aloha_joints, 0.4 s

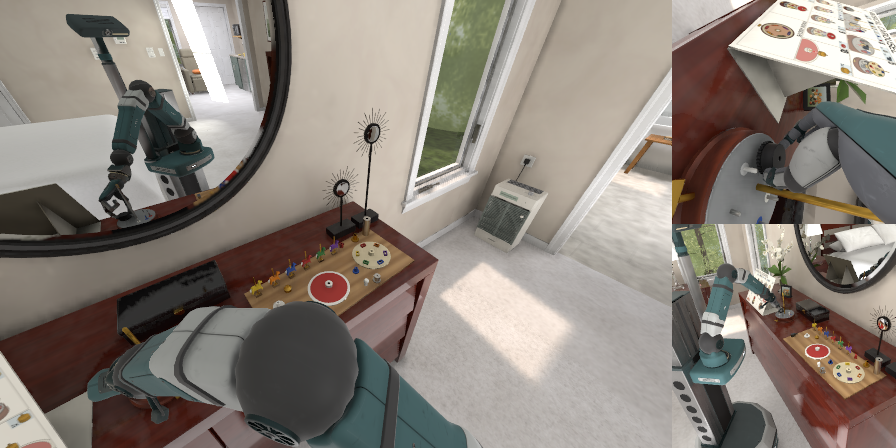R joints -73 32 99 0 -48, 261 624 70, 52 18 -83, -33 94 0, 20, tips 15 22 124, 15 70 126, 6 45 62. Torso joints 489. Base. Camera 27 173 675, 80 0 -60, 0 -100 0
[-1.282, 0.566, 1.731, 0.003, -0.830, 0.21, 0.015, 0.022, 0.124, 0.015, 0.070, 0.126, 0.006, 0.045, 0.062, 0.489, 0.000, 0.000, 0.000]

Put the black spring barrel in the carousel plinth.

[-1.281, 0.578, 1.733, -0.011, -0.830, 0.05, 0.014, 0.032, 0.122, 0.016, 0.059, 0.123, 0.006, 0.045, 0.062, 0.489, 0.000, 0.000, 0.000]
